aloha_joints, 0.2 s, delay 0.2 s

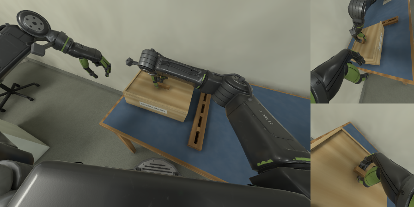R joints 80 2 -79 84 40 -105 85, 529 39 113, -2 -9 -100, 96 -27 1, 25, tips 14 26 124, 24 66 125, 6 66 125, -10 43 57, -22 41 51. L joints 85 70 -67 95 117 -78 -42, 455 301 211, 1 -6 -100, -37 93 -6, 34, tips 15 -23 124, 23 -71 125, 6 -71 125, -10 -40 66, -21 -39 60. Torso joints 360. Base. Camera 96 11 519, 59 6 -81, 11 -99 0
[1.477, 1.225, -1.178, 1.664, 2.050, -1.361, -0.735, 0.35, 0.015, -0.023, 0.124, 0.023, -0.071, 0.125, 0.006, -0.071, 0.125, -0.010, -0.040, 0.066, -0.021, -0.039, 0.060, 1.390, 0.042, -1.370, 1.462, 0.698, -1.829, 1.486, 0.26, 0.014, 0.026, 0.124, 0.024, 0.066, 0.125, 0.006, 0.066, 0.125, -0.010, 0.043, 0.057, -0.022, 0.041, 0.051, 0.360, 0.000, 0.000, 0.000]

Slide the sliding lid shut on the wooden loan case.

[1.476, 1.224, -1.178, 1.663, 2.049, -1.360, -0.735, 0.35, 0.015, -0.023, 0.124, 0.023, -0.070, 0.125, 0.006, -0.071, 0.125, -0.010, -0.040, 0.066, -0.021, -0.039, 0.060, 1.401, 0.044, -1.372, 1.463, 0.710, -1.830, 1.486, 0.32, 0.015, 0.024, 0.124, 0.024, 0.069, 0.125, 0.007, 0.070, 0.125, -0.010, 0.041, 0.064, -0.021, 0.039, 0.057, 0.360, 0.000, 0.000, 0.000]
